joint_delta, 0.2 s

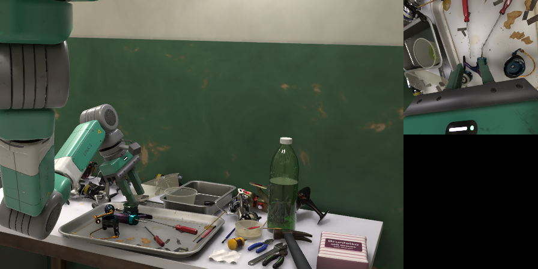R joints -48 31 34 94 -41 -104 -88, 532 125 836, 28 -32 -91, -96 -1 -29, 36. Torso joints 117. Camera -611 -563 1236, 90 39 -17, 41 -91 3

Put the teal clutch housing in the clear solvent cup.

R469484511507485485610500
